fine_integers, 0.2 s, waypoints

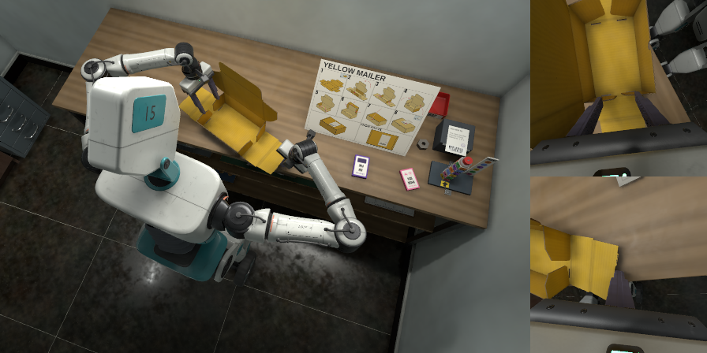R 369 -248 825, 8 31 -95, -24 -91 -32, 0. L 469 126 886, -6 -19 -98, -97 25 2, 75. Base. Camera -85 -419 2035, 29 17 -94, 41 -91 -4
36916,-24803,82482,-27902,3636,-629,0,46883,12630,88551,18202,-23487,1608,7533,0,0,0

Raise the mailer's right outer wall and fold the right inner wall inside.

37302,-23621,84871,-26300,3424,-879,0,46840,12680,87876,18195,-23462,1480,7616,-6,3,-1
